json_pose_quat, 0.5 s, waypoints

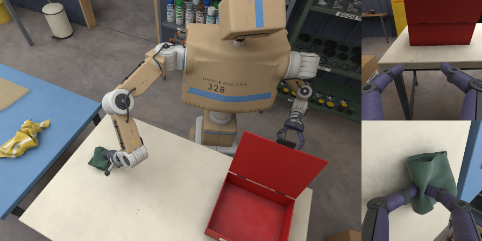R 329 -537 28, -26 -60 -76, -29 -70 65, 6, tips 0 -12 142, 0 10 143. L 200 310 74, 93 -33 -17, -33 -94 1, 58, tips 0 38 146, 0 -37 147. Base. Camera 802 -158 1025, -59 -5 -80, -9 100 1
{"right": {"position": [0.329, -0.537, 0.028], "rotation": [0.341, 0.919, -0.185, -0.073], "gripper": 0.006, "thumb": [0.000, -0.012, 0.142], "index": [0.000, 0.010, 0.143]}, "left": {"position": [0.200, 0.310, 0.074], "rotation": [0.113, 0.754, -0.125, 0.634], "gripper": 0.058, "thumb": [0.000, 0.038, 0.146], "index": [0.000, -0.037, 0.147]}, "base": [0.000, 0.000, 0.000]}

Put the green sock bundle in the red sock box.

{"right": {"position": [0.326, -0.542, 0.032], "rotation": [0.347, 0.917, -0.184, -0.075], "gripper": 0.000, "thumb": [0.000, 0.011, 0.130], "index": [0.000, -0.024, 0.121]}, "left": {"thumb": [0.000, 0.039, 0.146], "index": [0.000, -0.037, 0.146]}}
